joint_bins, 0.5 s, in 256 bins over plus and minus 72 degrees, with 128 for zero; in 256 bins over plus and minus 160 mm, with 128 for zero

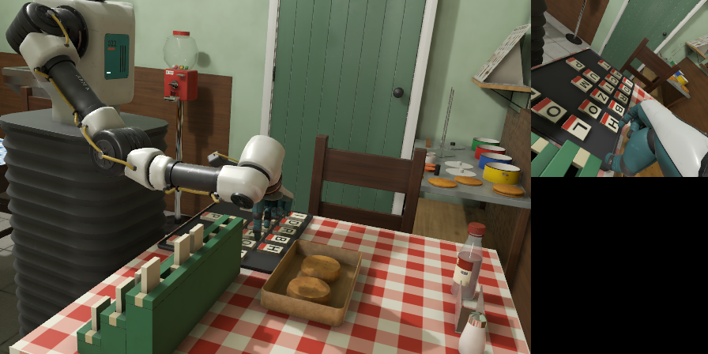R joints 46 4 51 -137 101 87, 539 -63 92, -5 5 -100, -12 99 5, 31, tips 15 15 125, 15 78 126, 6 44 74, -10 40 66, -22 39 59. Torso joints 340. Base. Camera 916 -933 498, -38 88 -29, 90 42 7

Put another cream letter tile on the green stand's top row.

134 126 100 121 131 134 82 128 128 128 128 128 128 128 128 128 128 128 128 128 128 128 128 128 128 128
